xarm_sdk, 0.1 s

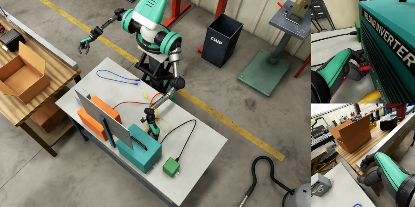R 441 -405 195, 71 41 -57, 50 -87 0, 32, tips 15 23 125, 24 70 125, 6 71 125, -10 40 66, -21 39 60. L 648 498 64, 55 -2 -83, 3 -100 4, 13, tips 10 -33 123, 25 -58 124, 6 -63 125, -10 -43 56, -22 -42 51. Base. Camera 1182 1013 1936, -37 -32 -87, -63 77 -1
right.set_servo_cartesian([440.9, -405.2, 195.1, 179.6, -55.2, 30.2])
right.set_gripper_position(287)
right.move_thumb(14.6, 23.1, 124.6)
right.move_index(23.6, 70.2, 125.1)
right.move_middle(6.5, 70.8, 125.5)
right.move_ring(-10.0, 40.2, 66.1)
right.move_little(-21.5, 39.0, 59.6)
left.set_servo_cartesian([648.3, 498.3, 64.5, 176.9, -33.3, 3.4])
left.set_gripper_position(112)
left.move_thumb(9.8, -32.8, 123.5)
left.move_index(24.7, -58.1, 124.2)
left.move_middle(5.8, -62.8, 125.3)
left.move_ring(-10.2, -42.9, 55.6)
left.move_little(-22.0, -41.8, 50.7)
base.move(0.0, 0.0, 0.0)

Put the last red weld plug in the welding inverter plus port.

right.set_servo_cartesian([443.1, -405.4, 194.1, 179.7, -55.0, 30.1])
right.set_gripper_position(285)
right.move_thumb(14.7, 23.1, 124.6)
right.move_index(23.4, 70.0, 125.1)
right.move_ring(-10.1, 40.5, 65.6)
right.move_little(-21.0, 39.1, 58.9)
left.set_servo_cartesian([652.2, 496.2, 62.2, 176.8, -33.4, 2.9])
left.set_gripper_position(5)
left.move_thumb(19.5, -71.9, 103.4)
left.move_index(20.5, -40.3, 116.8)
left.move_middle(5.3, -43.6, 115.1)
left.move_ring(-10.7, -42.5, 55.7)
left.move_little(-21.3, -41.0, 51.7)
